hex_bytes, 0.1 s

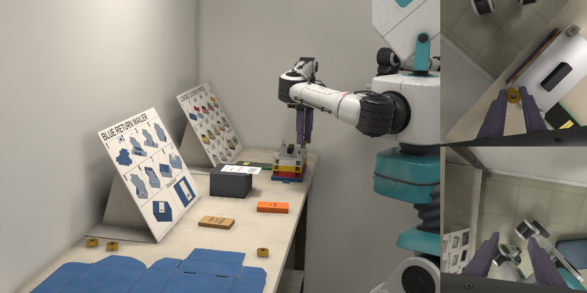R 553 413 2030, 0 100 0, 97 0 -23, 54. L 300 455 2111, 0 100 0, -79 0 -61, 25. Base. Camera 561, 0 22 97, 100 -1 0

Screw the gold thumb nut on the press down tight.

80080080080080080093A8008008007FE805AC0E00800800800
